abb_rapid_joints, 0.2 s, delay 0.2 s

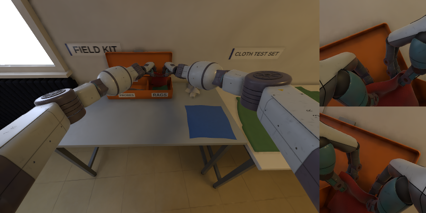R joints 104 21 -102 54 30 -12 77, 1072 -39 953, 43 30 -85, 85 18 50, 1, tips 23 50 152, 30 71 154, 6 71 154. L joints 94 22 -79 55 38 -19 49, 1070 46 954, 44 -29 -85, -85 17 -50, 0, tips 22 -49 152, 29 -70 154, 5 -70 152. Torso joints 482. Base. Head 0 45. Camera 196 0 1448, 71 0 -71, 0 -100 0
T_ROB_R: MoveAbsJ [103.6,21.0,-101.5,53.9,29.7,-11.8,76.9], vmax, fine, tool0;
T_ROB_R: g_MoveTo 1.1;
T_ROB_R: Set_thumb [23.3,49.6,151.7];
T_ROB_R: Set_index [29.9,70.9,154.1];
T_ROB_R: Set_middle [5.8,71.3,153.5];
T_ROB_L: MoveAbsJ [93.7,21.9,-79.1,55.4,37.7,-18.9,49.4], vmax, fine, tool0;
T_ROB_L: g_MoveTo 0.3;
T_ROB_L: Set_thumb [21.8,-49.4,151.6];
T_ROB_L: Set_index [28.9,-70.4,153.6];
T_ROB_L: Set_middle [5.5,-69.9,152.5];
Set_torso [481.9];
Set_base [0.0,0.0,0.0];
Set_head [0.1,45.1];

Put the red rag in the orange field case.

T_ROB_R: MoveAbsJ [104.7,20.9,-104.5,54.3,33.2,-11.7,76.6], vmax, fine, tool0;
T_ROB_R: g_MoveTo 0.0;
T_ROB_R: Set_thumb [24.2,66.9,145.1];
T_ROB_R: Set_index [29.3,56.5,148.4];
T_ROB_R: Set_middle [6.2,64.7,150.6];
T_ROB_L: MoveAbsJ [93.8,22.1,-80.0,55.6,39.7,-19.4,48.7], vmax, fine, tool0;
T_ROB_L: g_MoveTo 0.0;
T_ROB_L: Set_thumb [24.3,-67.7,144.5];
T_ROB_L: Set_index [29.4,-58.4,149.3];
T_ROB_L: Set_middle [5.7,-66.4,151.0];
Set_base [0.0,0.2,0.0];
